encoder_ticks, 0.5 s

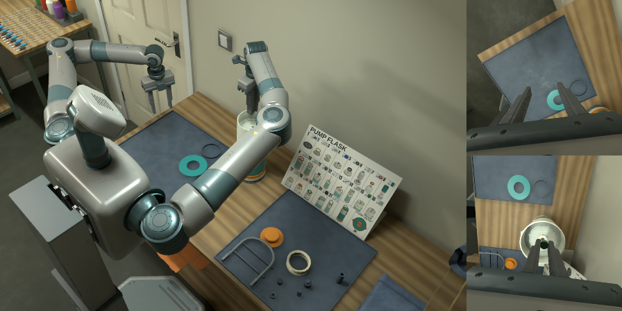R joints 102 5 -92 61 101 -95 -32, 709 18 364, 0 0 -100, 100 -3 0, 18. L joints 103 64 -103 112 94 -86 120, 540 386 257, 0 0 -100, 95 -31 0, 64. Torso joints 784. Base. Camera -221 -744 1393, 50 46 -73, 69 -72 1
3212,2105,999,2744,3197,969,1683,18,3217,2775,871,3326,3119,1070,3411,64,784,0,0,2048

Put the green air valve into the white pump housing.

3197,2116,995,2766,3187,983,1692,0,3216,2775,871,3325,3119,1070,3410,64,784,0,0,2048
